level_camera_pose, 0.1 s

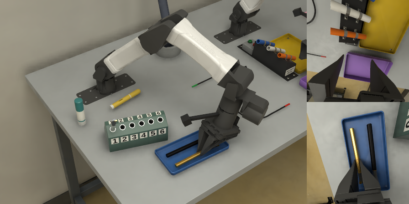R 128 941 827, -26 95 -17, -55 0 84, 11. L 512 857 1184, -10 99 4, 82 6 56, 75. Camera 959, -1 67 74, 100 1 0
R532735457474595483445500584011 L628714546490599504582506556075

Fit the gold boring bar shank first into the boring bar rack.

R532735457474595484446499584001
